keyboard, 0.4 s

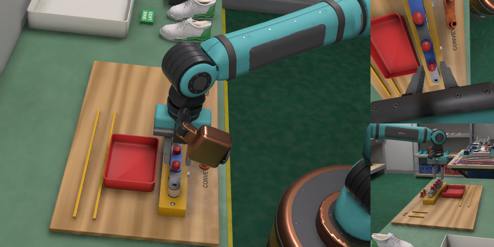R 73 875 954, 0 100 0, 100 0 -4, 34. Camera 972, 6 63 77, 99 -10 0

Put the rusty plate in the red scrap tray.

> d38 r9 w49
